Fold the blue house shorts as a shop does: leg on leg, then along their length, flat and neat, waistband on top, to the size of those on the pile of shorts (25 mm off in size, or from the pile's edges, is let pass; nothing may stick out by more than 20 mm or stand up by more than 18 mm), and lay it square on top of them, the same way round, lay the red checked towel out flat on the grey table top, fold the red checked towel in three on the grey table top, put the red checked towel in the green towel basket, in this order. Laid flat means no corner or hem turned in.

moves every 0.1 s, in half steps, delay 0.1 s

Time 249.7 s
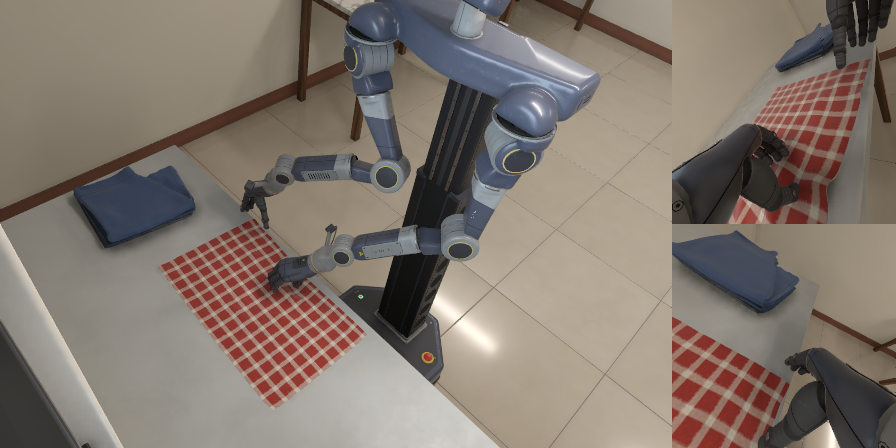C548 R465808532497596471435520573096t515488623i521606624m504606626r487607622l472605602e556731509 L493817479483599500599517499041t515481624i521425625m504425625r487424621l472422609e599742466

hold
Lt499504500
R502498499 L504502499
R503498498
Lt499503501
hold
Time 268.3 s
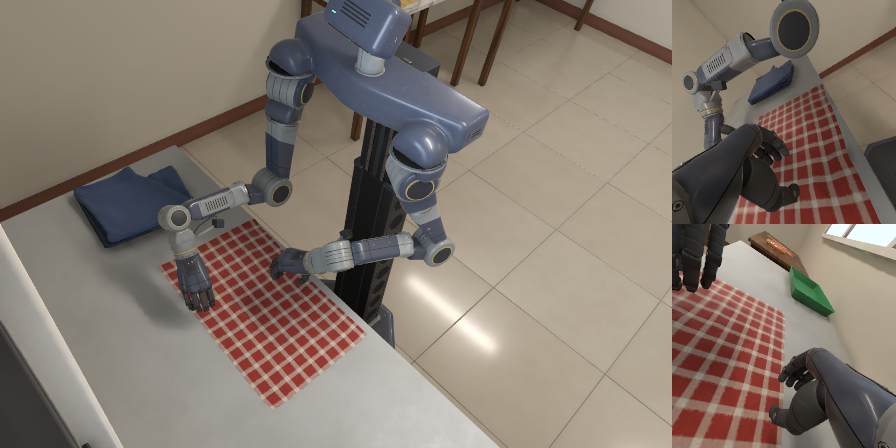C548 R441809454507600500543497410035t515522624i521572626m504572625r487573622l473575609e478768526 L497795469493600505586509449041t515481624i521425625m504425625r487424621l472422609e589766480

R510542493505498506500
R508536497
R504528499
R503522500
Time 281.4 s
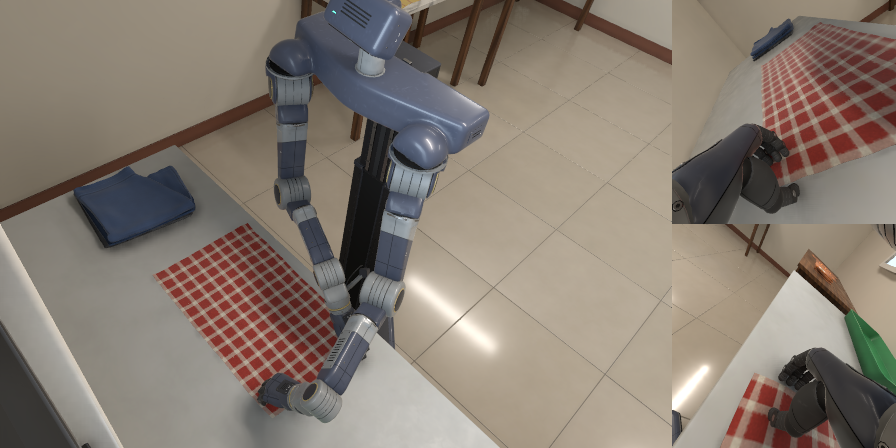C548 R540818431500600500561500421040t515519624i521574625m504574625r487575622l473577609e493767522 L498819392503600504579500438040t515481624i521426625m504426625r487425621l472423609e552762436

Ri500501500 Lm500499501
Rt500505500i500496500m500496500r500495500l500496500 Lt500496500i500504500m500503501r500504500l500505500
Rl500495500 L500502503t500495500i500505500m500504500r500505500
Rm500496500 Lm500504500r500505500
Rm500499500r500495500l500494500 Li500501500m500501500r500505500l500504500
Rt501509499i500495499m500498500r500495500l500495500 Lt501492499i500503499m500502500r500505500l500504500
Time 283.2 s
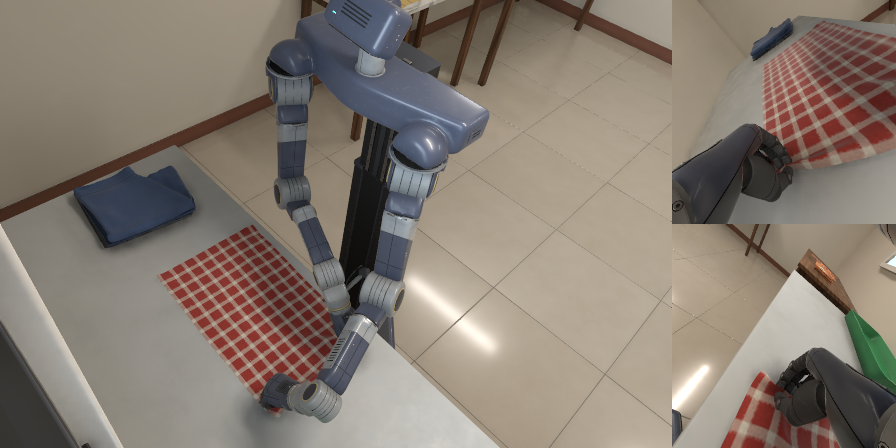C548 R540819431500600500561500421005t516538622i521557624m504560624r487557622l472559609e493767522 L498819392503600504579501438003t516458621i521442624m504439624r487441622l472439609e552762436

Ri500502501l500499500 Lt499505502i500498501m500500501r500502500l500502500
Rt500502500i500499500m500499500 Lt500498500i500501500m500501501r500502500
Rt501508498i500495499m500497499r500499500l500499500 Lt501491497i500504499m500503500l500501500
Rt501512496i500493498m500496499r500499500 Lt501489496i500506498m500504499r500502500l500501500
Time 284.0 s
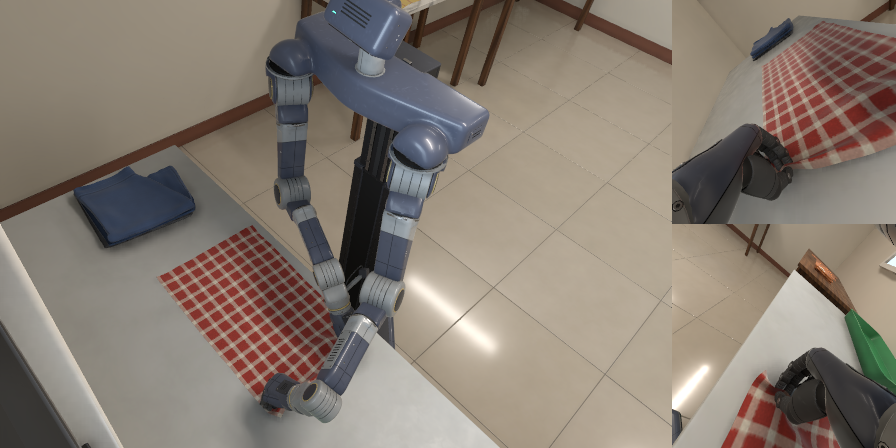C548 R540819431500600500561500421000t516541622i521556624m504556624r487554622l473556609e493767522 L498819392503600504579500438000t516457621i521443624m504443624r487445622l472443609e552762436

Rt500501500i500498500m500500501r500498500l500499500 Lt500495498i499504499r500501500l500501500
Rt500498501i500499501m500501501 Lt500497499i499503499
Rt500499500i500499500l500499500 Lt500496499i499504499r500501500
Rt500506498i500496499m500498499l500498500 Lt501493498i500506499m500502500
Rt501512495i499493497m500496498r500499500 Lt501492497i500506498
Rt501512496 Lt501491497i500507498r500501500l500501500
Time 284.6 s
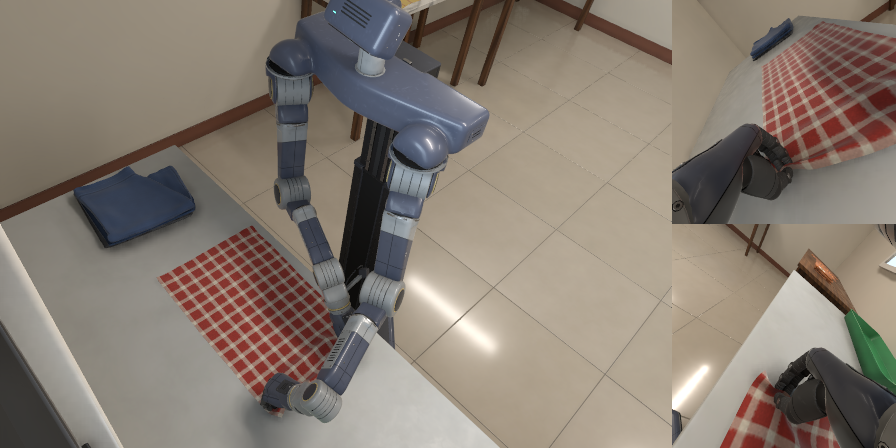C548 R540819431500600500561500421000t516541623i521555625m504556624r487552622l473554609e493767522 L498819392503600504579501438000t516458622i521444625m504444624r487445622l472444609e552762436

Lm500502500r500502500
hold
Ri500492498 Lt501490496m500502499l500501500
Rm500498500 Li499508497m500502499
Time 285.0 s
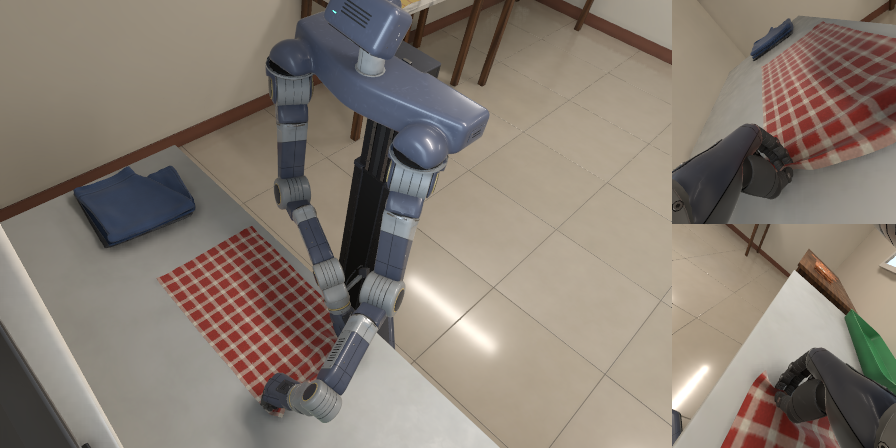C548 R540818431500600500561500421000t515541623i521555625m504554623r487551622l473553609e493767522 L498819392503600504579501438000t516457622i521444625m504445624r487447622l472445609e552762436

Rt501511496
R498496504t501512496r500499500l500499500 L500494503
R498486507t501513495i499492497m500498499 L496484505501500502500r500501500
R496476508r500498500 L493474508502500503500
R493472510i499491496l500499500 L493470510504500505500
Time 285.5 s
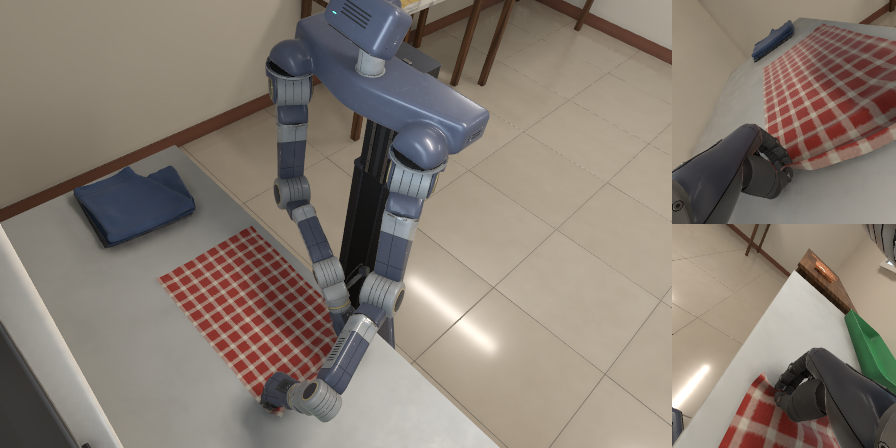C548 R539816432500600500561500421000t515542623i520555625m504553624r487550622l473552609e492768523 L497816392502600505579502438000t515457622i521444625m504445624r487448622l472445609e552762436

R490472513 L492472513504500505500
R488472514 L491472514504500505500
R488472514 L488472514504500505500
R487472517 L486472515504500505500
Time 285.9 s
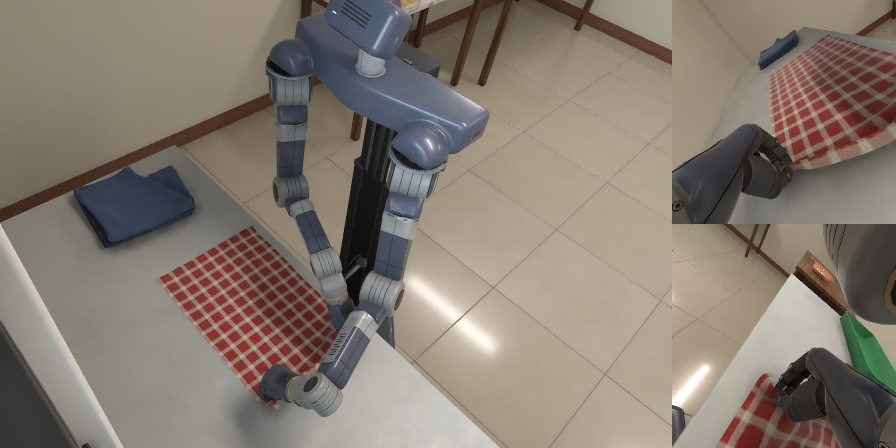C548 R537810434500600500561500421000t515542623i520555625m504553624r487549622l472552609e491769525 L494810395498600508579507439000t515457622i521444625m504445624r487448622l472445609e552763437

R486472518i500490497 L486472518505500506500
R484472519 L487472520506500505500
R484472519 L484472519506500505500
R483472520 L483470520506500508500
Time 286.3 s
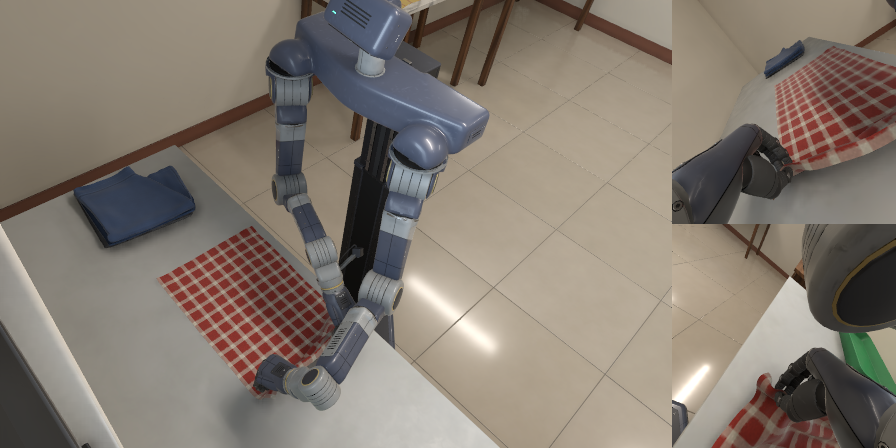C548 R533804438500600500561500421000t515542623i521555625m504553624r487549622l472552609e490770528 L491804398493599512578513439000t515457622i521444625m504445624r487448622l472445609e551763438

R481472521m501497499 L481470521505500506500
R481472524498500497500 L481472521
R479472525495500494500 L481472524
R477472527494500495500 L477472527499500498500
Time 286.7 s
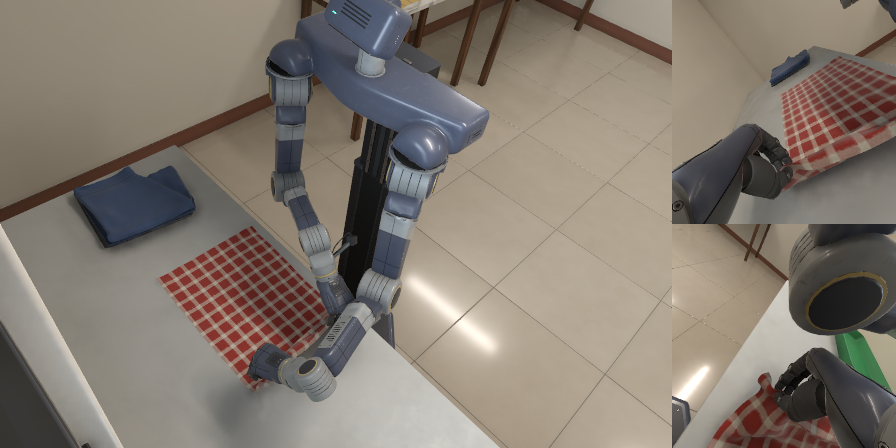C548 R529798443502600498561497421000t515542623i521555625m505553624r487549622l472552609e489771533 L487798403491599514578516439000t515457622i521444625m504445624r487448622l472445609e550764439

R476472528491500494500 L476472528498500497500
R475472531491498494500 L474472529496500495500
R473474530492500493500 L472472533
R469474533491500492500 L471472534498500497500
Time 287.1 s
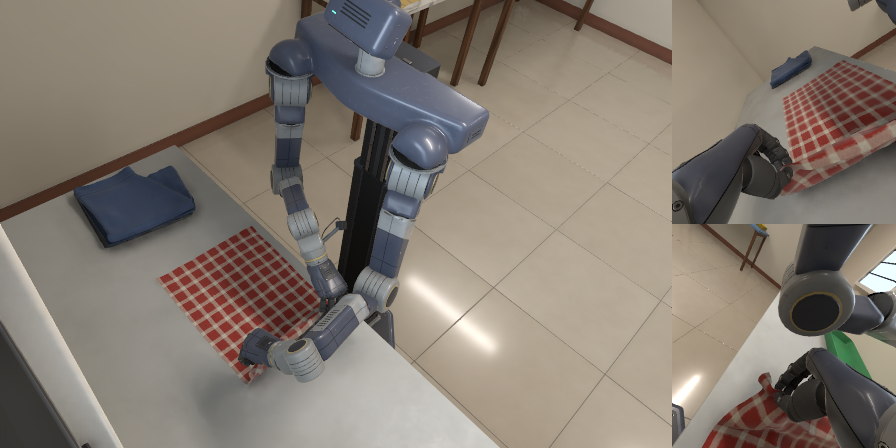C548 R523792448507599491561488422000t515542623i521555625m505553624r487549622l472552609e488772542 L481792409493599512578513439000t515457622i521444625m504445624r487448622l472445609e548764441

R467474537490500493500 L469474535496500495500
R467478539491500494500 L466476538
R465488541492500493500 L463486540498500497500
R465504541492500493500 L463502540496500495500
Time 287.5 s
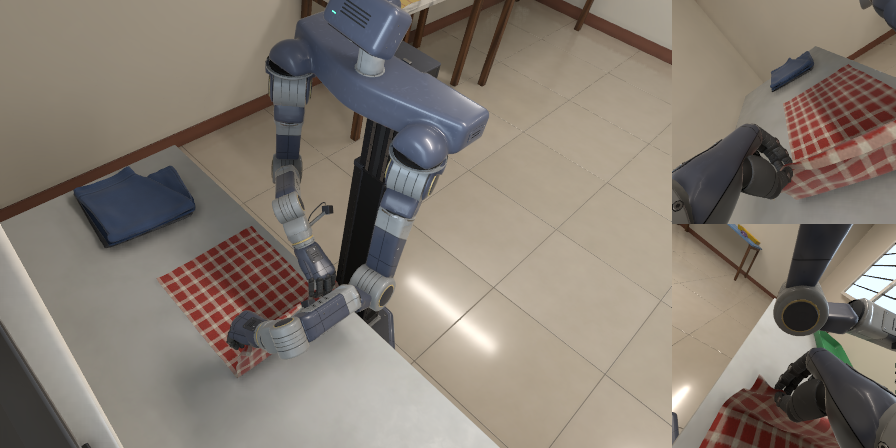C548 R516787456513598484560479423000t515542623i521555625m505553624r487549622l472552609e488772554 L473787417497599510579509439000t515457622i521444625m504445624r487448622l472445609e545764442

R466516538494500495500 L466514538495500496500
R468520534 L467520537495500496500
R471522531499500498500 L471522534495500494500
R473524530 L473522530495500494500
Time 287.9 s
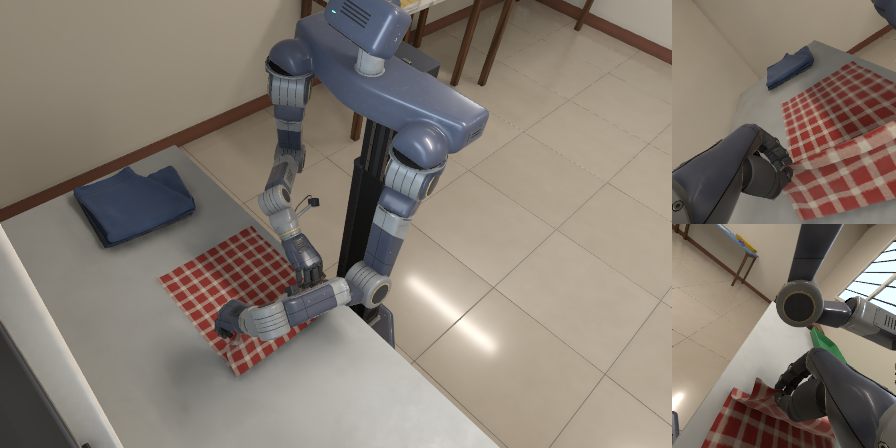C548 R508791464515597480559475424000t515542623i521555625m505553624r487549622l472552609e490770565 L466792425501600506579503439000t515457622i521444625m504445624r487448622l472445609e543765444

R476526528 L473522527495500494500
R477526527 L476524528495500494500
R479524525 L479524525494500495500
R481524524499500498500 L479524525494500495500
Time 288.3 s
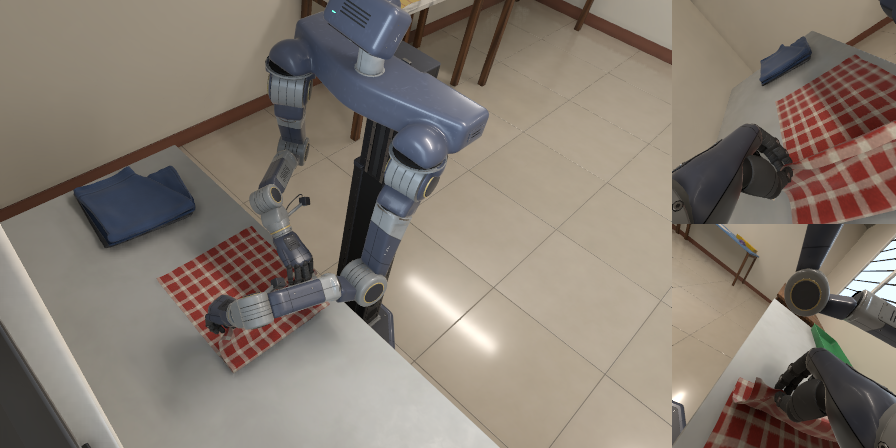C548 R503797470516597480559475424000t515542623i521555625m505553624r487549622l472552609e492769571 L460797430506600502579496438000t515457622i521444625m504445624r487448622l472445609e541764445

R482524523 L479524523495500494500
R481524521 L481522521495500494500
R483526520e499494516 L483524520494500495500
R484526519 L483524520495500496500
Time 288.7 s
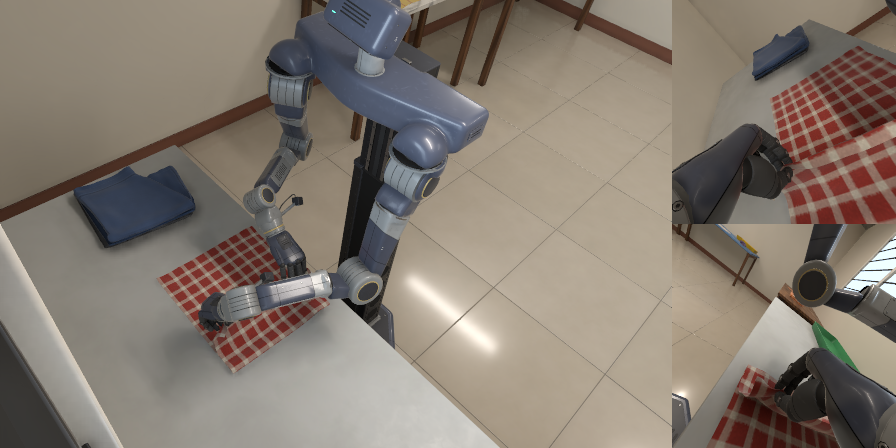C548 R499802474516597480559474424000t515542623i521555625m505553624r487549622l472552609e493767576 L456803435511599498578490439000t515457622i521444625m504445624r487448622l472445609e538764446

R486526518 L484524519496500495500
R486524515497500500500 L486524518496500495500
R486524515 L485524516496500495500
R489526516 L486524515496500495500
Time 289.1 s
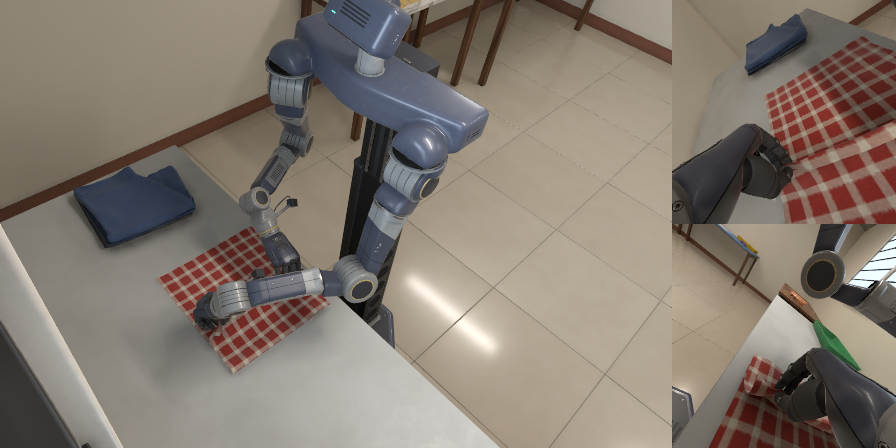C548 R495808478517596479559473424000t515542623i521555625m505553624r487549622l472552609e494766579 L452808438516599495578485439000t515457622i521444625m504445624r487448622l472445609e535763446

R492524513 L490524513495500496500
R491524512 L491522512496498498500
R493522510 L493522510498500497500
R494522509 L494520509498500497500
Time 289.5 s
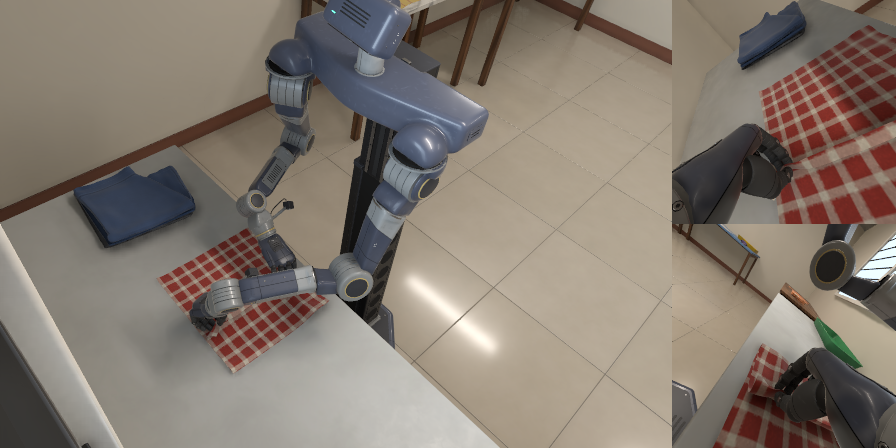C548 R493814480517596479559473424000t515542623i521555625m505553624r487549622l472552609e494765580 L450814441519598493577481440000t515457622i521444625m504445624r487448622l472445609e532762447

R496516505 L498514507
L501506504
hold
hold
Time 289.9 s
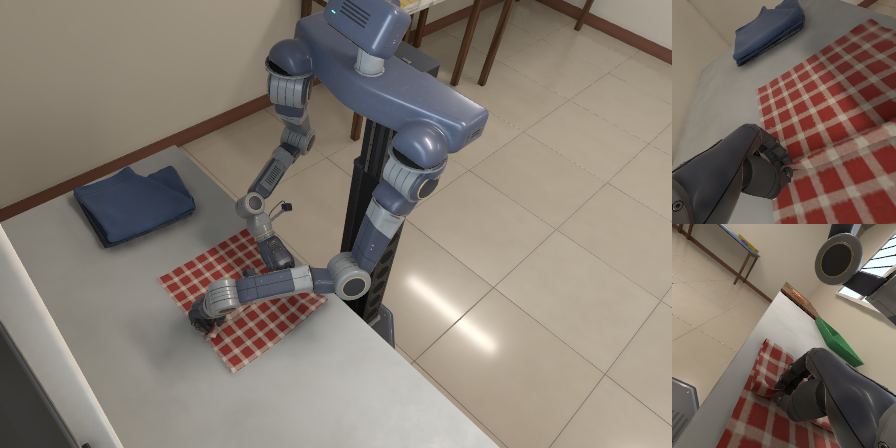C548 R492816481517596479559473424000t515542623i521555625m505553624r487549622l472552609e494765580 L449816442519598492577480440000t515457622i521444625m504445624r487448622l472445609e532762447

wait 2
R503500500 L502500499
R503500498 L503500498
hold
R503500500499500498500
hold
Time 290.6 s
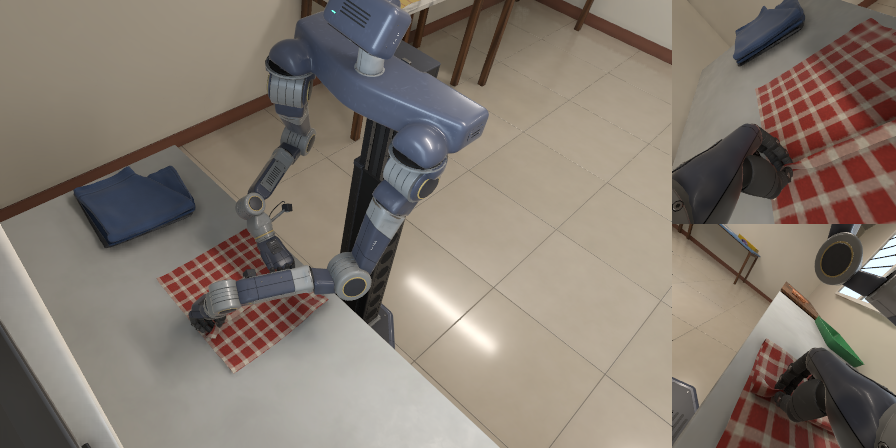C548 R493816480517596478559472424000t515542623i521555625m505553624r487549622l472552609e494765579 L450816441519598492577480440000t515457622i521444625m504445624r487448622l472445609e532762447

hold
L501498502499500498500
hold
R501498502501500502500t501511496i500493497m500499500r500502500l500501500 L501498502501500502500t501493497i500506498m500501500r500498500l500499500
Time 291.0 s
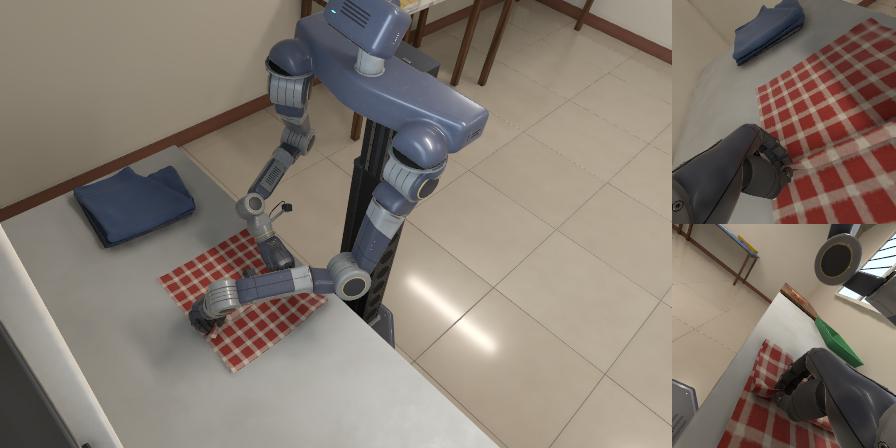C548 R493816480517596478559472424000t515542623i521555625m505553624r487549622l472552609e494765580 L449816441520598492577479440000t515457622i521444625m504445624r487448622l472445609e532762447

R501498502504500505500t500499499i500503499m499508501r499511501l498510501 L501498502502500503500t501504500i500497500m500493501r500491501l499491501
R500496503506500505500t500483501i500515500m499516501r499523502l499521501 L500496503504500505500t500518502i500486501m500486501r500483501l499485501
R498494504506500505500t500477502i500516500m500520501r500523500l500520500 L496494505505500506500t500524503i500481501m500481501r500479500l500482500
R498494504508500507500t500478502i500517501r501516499 L496494505505500506500r500486499
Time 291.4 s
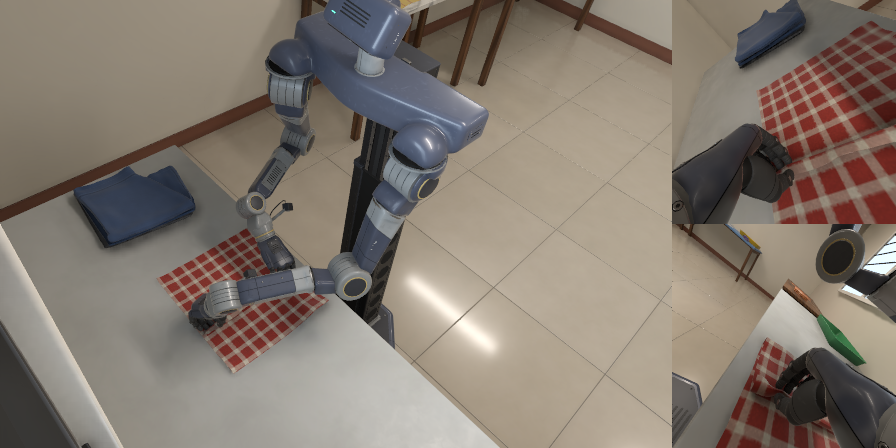C548 R492815481514597482560477423022t515529624i521566625m504567625r486569623l471569610e494765579 L449815442517598494578483439023t515471624i521432625m504432625r487433623l471432610e532762447

R498496504509500506500t500489500i500509500m500508500r501507498l501509499 L496494505505500506500r500492499l501491499
R498496504508500507500t500496500 L498496504505500506500
R498496504506500505500 L498496504504500505500l501497500
R500496503505500504500 L501496504502500503500
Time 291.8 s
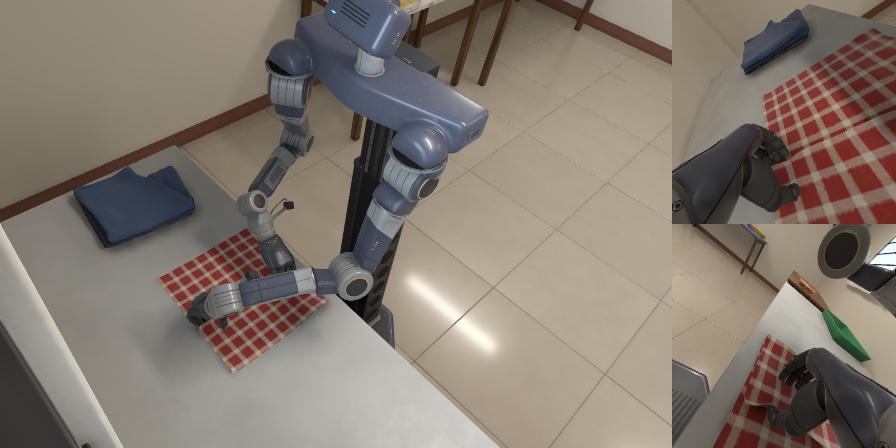C548 R491815482510599488561485422042t515518624i521575625m504575625r487576621l472578609e494766579 L448815443512599498578489439042t515482625i521425626m504425625r487425622l472423609e533763448

hold
hold
hold
hold
R496496508 L501492502500500503500
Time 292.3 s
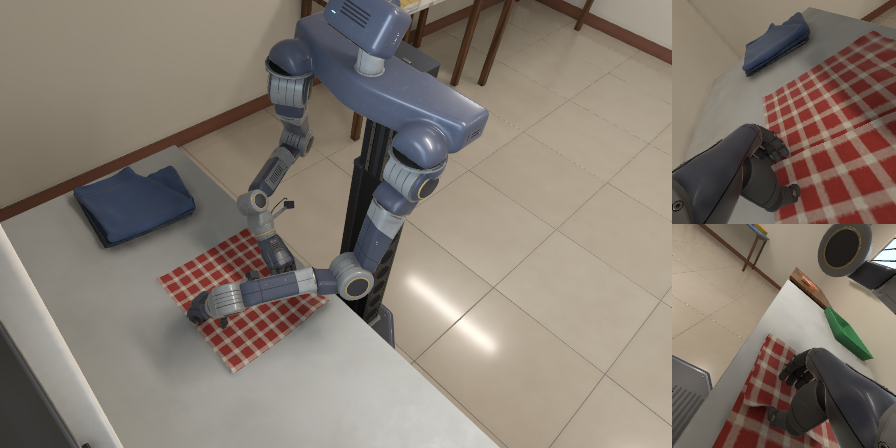C548 R491814482509599489561486422042t515518625i521575625m504575625r487576621l472578609e493766578 L448814443512599498578490439042t515482625i521425626m504425625r487425622l473422609e533763448

R489492516 L500484503502500506500
R486486518 L501480502504500505500
R483482517 L501478502506500505500
R482478516 L500476500505500506500
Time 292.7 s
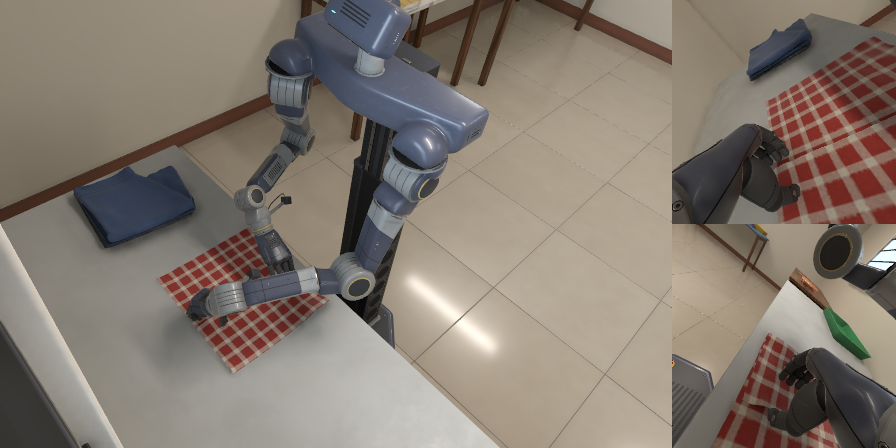C548 R488811486509599489561486422042t515518625i521575625m504575625r487576621l472578609e495765580 L447810444508600501579495439042t515482625i521425626m504425625r487425622l473422609e535763448

R485474514 L500476500505500506500
R490474510 L501478502505500506500
R493478508 L501482502
R496486505 L501490502501500502500
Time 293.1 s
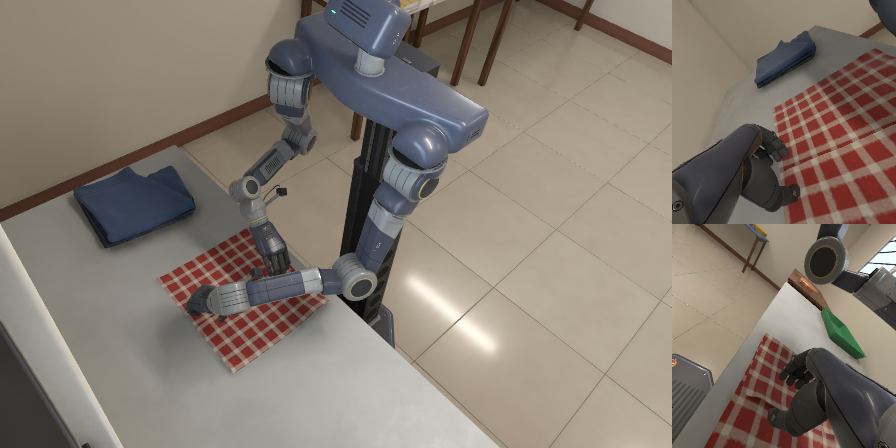C548 R485806488509599489561486422042t515518625i521575625m504575625r487576621l472578609e495765580 L447806444504600504579499439042t515482625i521425626m504425625r487425622l473422609e535764448

L501496502
hold
hold
B500499500
B500493500
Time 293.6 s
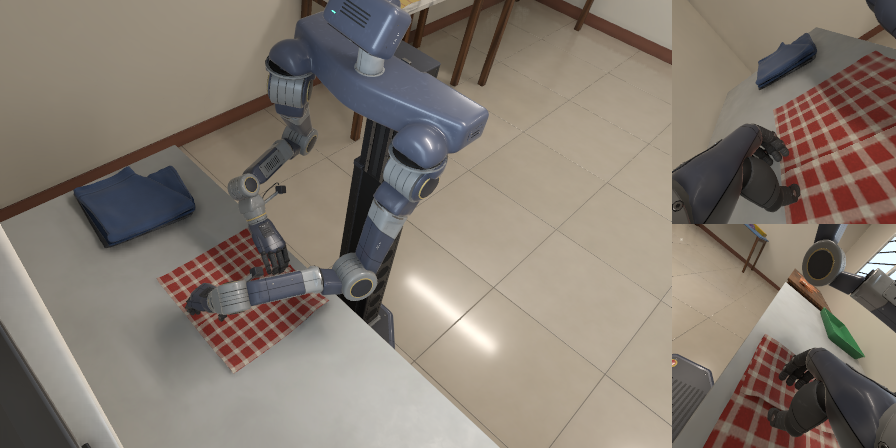C548 R484806488509599489561486422042t515518625i521575625m504575625r487576621l472578609e495765580 L447806444503600504579500439042t515482625i521425626m504425625r487425622l473422609e535764448

B500480501
B500467501
B501456501
B501448501
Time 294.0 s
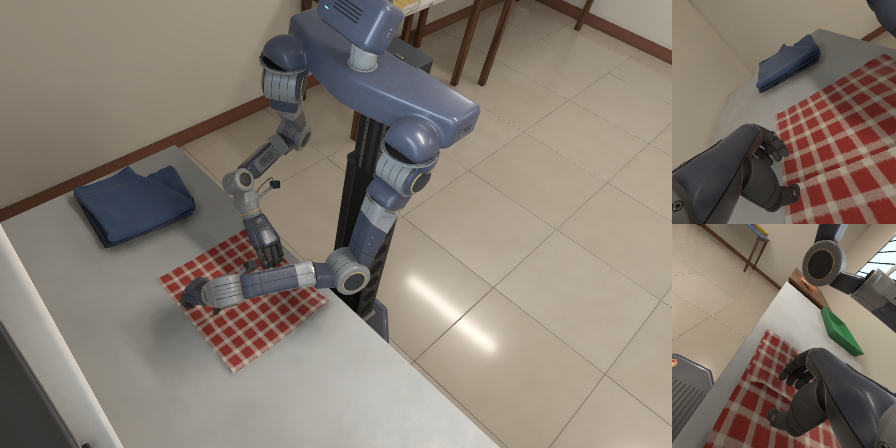C548 R476806497508599489561486422042t515518625i521575625m504575625r487576621l472578609e486765589 L438806453503600504579500439042t515482625i521425626m504425625r487425622l473422609e526764458

B501444502
B500444502
B500448501
B500456501
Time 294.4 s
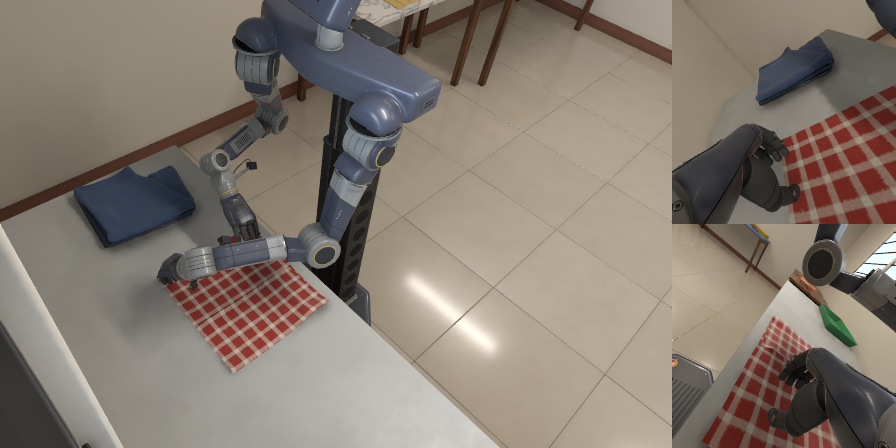C548 R458806515509599489561486422042t515518625i521575625m504575625r487576621l472578609e468765607 L420806471503600504579500439042t515482625i521425626m504425625r487425622l473422609e509764475

B500467501
B500479501
hold
hold
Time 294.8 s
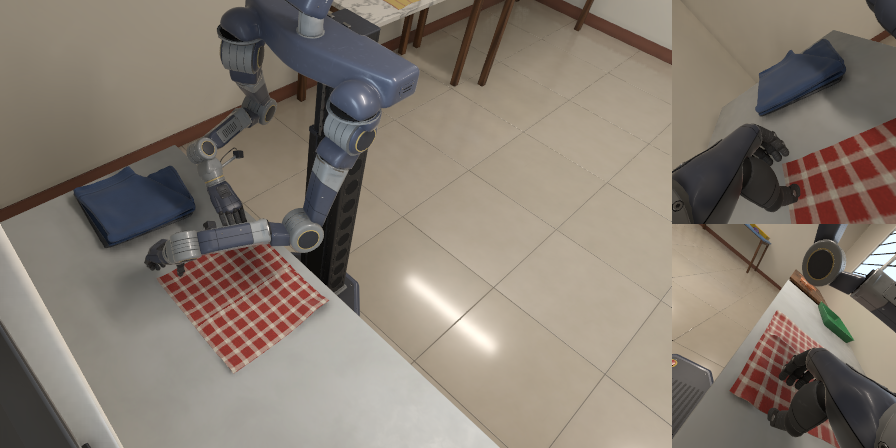C548 R451806522509599489561485422042t515518625i521575625m504575625r487576621l472578609e461765614 L413806478504600504579499439042t515482625i521425626m504425625r487425622l473422609e503764482

hold
hold
hold
hold
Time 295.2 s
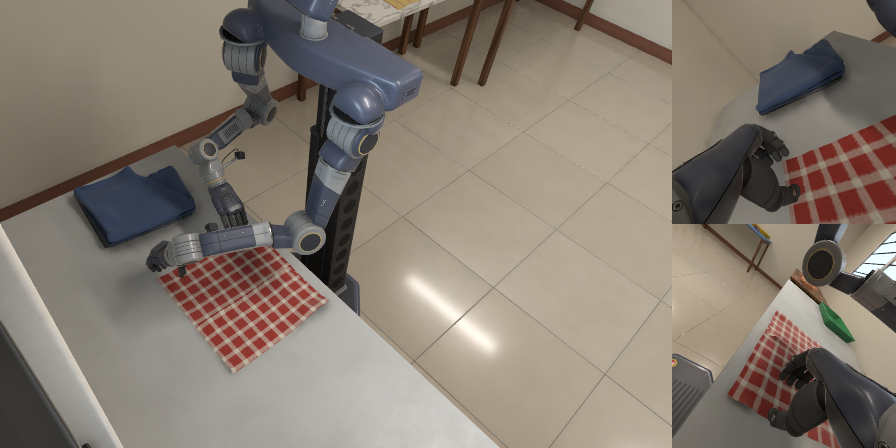C548 R452806521509599489562486422042t515518625i521575625m504575625r487576621l472578609e461765614 L414806477503600504580500439042t515482625i521425626m504425625r487425622l473422609e503764482

hold
hold
hold
R507508500502500503500t500501500r500499500l500499500 L500508507t500499500i500501500
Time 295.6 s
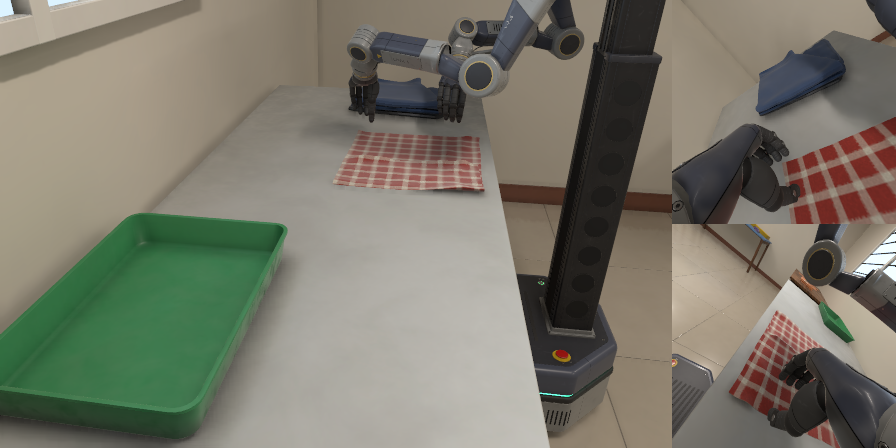C527 R585614635496599486475486404042t515518625i521575625m504575625r487576621l472578609e665573682 L527614638505600500499500400042t515482625i521425626m504425625r487425622l473422609e585572570

R506518492508502498500 L512518512500502500500
R506524492510502496500 L514526516500504500500
R504528492512502496500 L514528514500504500500
R504530492514502498500 L510530510500504500500
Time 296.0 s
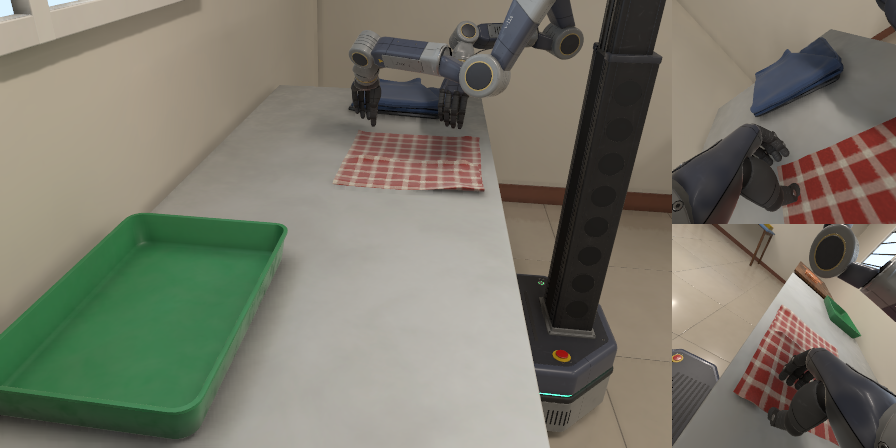C527 R586619633499600494474494404041t515519625i521575625m504575625r487575621l472577609e664573683 L530619641506600499497500400041t515481625i521426626m504425625r487425622l473422609e585572571

R504528492514502498500 L508528508500504500500
R502524496 L504524504
R502522500 L502522502
R502518500500500500500 L502518500
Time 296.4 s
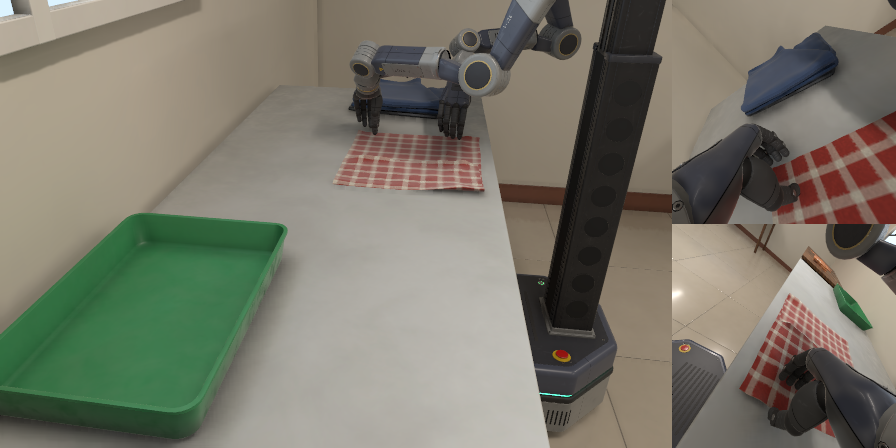C527 R587625633500600500473500404041t515519625i521575625m504575625r487575621l472577609e663574683 L531625642506600499495499400041t515481625i521426626m504425625r487425622l473422609e585572572

R502514500 L502514500
R502506498
L502502498
hold
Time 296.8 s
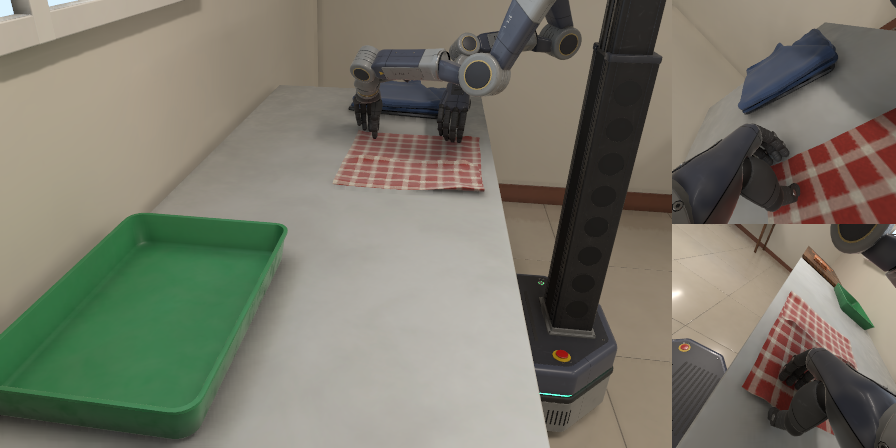C527 R587627633500600500473500404040t515519625i521574625m504575625r487575621l472577609e663574683 L531627642505600499495499400041t515481625i521426626m504425625r487425622l473422609e585572572

hold
Rt500505500i500496500m500496500r500495500l500495500 Lt500495500i500505500m500505500r500505500l500504500
hold
Ri500496500m500495500 Lm500505500l500504500
Rt500504499i500499500m500499500r500496500l501496500 Lt500494499i500503499m500501500r500506500l500507500
Rt500509498i500496499m500498499r500496500l501496500 Lt501488497i500506498m500502499r500506500l500507500
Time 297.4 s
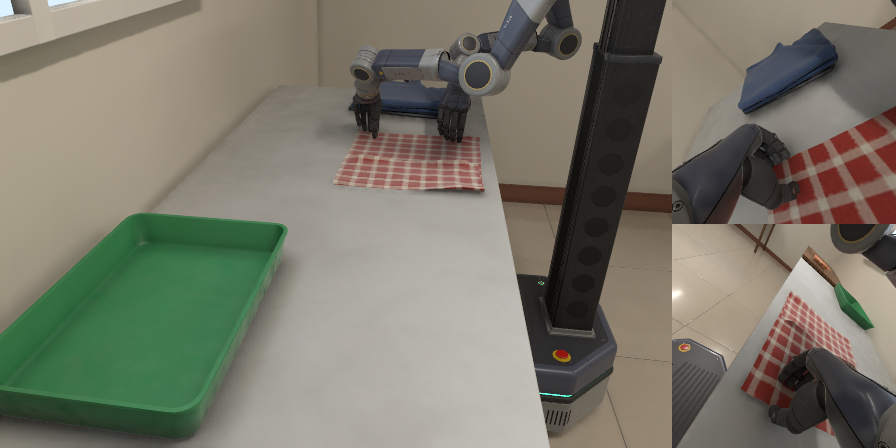C527 R587627633500600500473500404033t515523625i521571625m504570625r487570621l472572609e663574683 L530627642505600499495499400032t515478625i521430626m504430625r487430622l472427609e585572572

Rt501515496i500493498m500497499 Lt501486496i500507498m500503499
Rt501514496i500492498r500498500l500498500 Lt500491498i500504499m500502499
R502502500t501509498i500495499m500497500r500498500l500498500 Lt500498500i500501500m500501500r500501500l500501500
Rt500501500i500498500r500498500l500498500 Lt499511503i500494502m500498502r500495500l500495500
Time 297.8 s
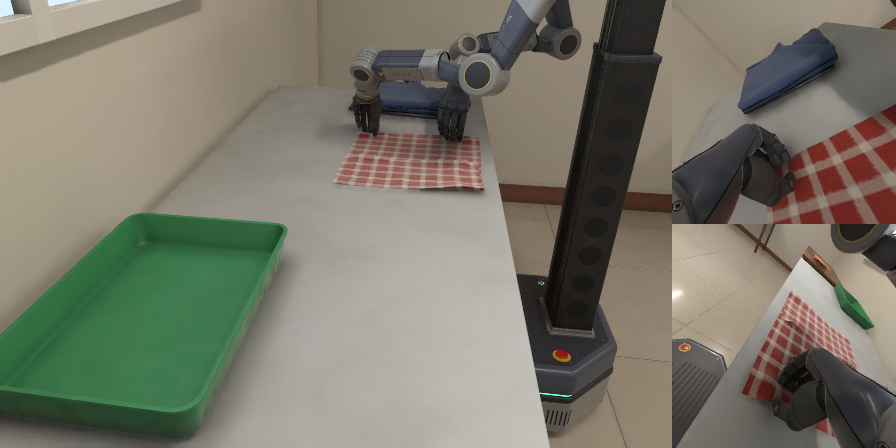C527 R587627633500600500473500404014t516537621i521564623m504568624r487566621l473568609e663574683 L531627642506600499495500400015t516465622i521437624m504432624r487435622l472433609e585572572

Rt499486504i500506502m500502502r500504500l500504500
Rm500504502
Rt499494503i500502502m500500502r500499500l500499500 Lt500499501i500503500m500502501r500504500l500504500
Rt500500501i500501500m500501500r500495500l500495500 Lt500497500i500502500m500501500r500507500l500507500
